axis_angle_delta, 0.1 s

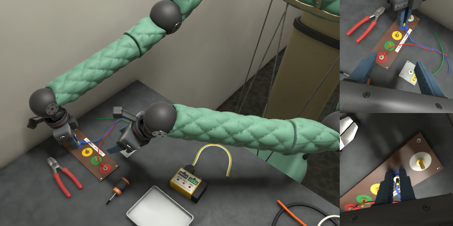R 963 -237 800, -15 7 -99, -31 -95 -2, 12. L 871 -67 918, 37 -58 -72, -85 -52 -2, 70. Camera 1057 433 1585, -42 -54 -73, -79 61 0

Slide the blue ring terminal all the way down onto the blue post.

right position: 0.1 0.0 0.0; rotation: -0.26 -0.97 -0.02 0.1; gripper: 2.7
left position: 0.0 0.0 0.0
